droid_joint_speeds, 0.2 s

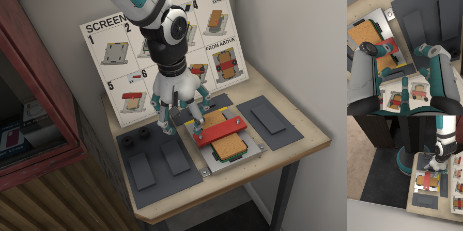R joints -28 49 100 0 31 -76, 533 254 85, 0 0 -100, -24 97 0, 82, tips 0 -55 147, 44 -14 147, 27 37 147, -27 38 147, -43 -14 147. Torso joints 858. Camera 423 -204 575, 13 69 -71, 92 -35 -17

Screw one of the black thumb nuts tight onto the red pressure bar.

[-0.16, -0.06, 0.15, -0.04, -0.09, -0.12, 0.61, 0.000, 0.033, 0.000, -0.035, 0.012, 0.000, -0.020, -0.032, 0.000, 0.021, -0.027, 0.000, 0.032, 0.011, 0.000, 0.000]
